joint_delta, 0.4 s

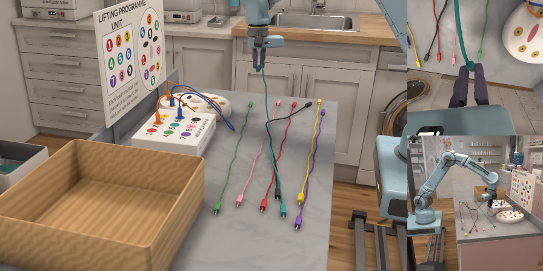R joints 28 32 15 91 -25 72 32, 563 -156 164, -4 8 -100, 91 41 0, 11. Torso joints 506. Base. Camera 342 1142 554, 26 -86 -44, -96 -29 0

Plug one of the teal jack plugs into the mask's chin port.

R509652518212495817393489
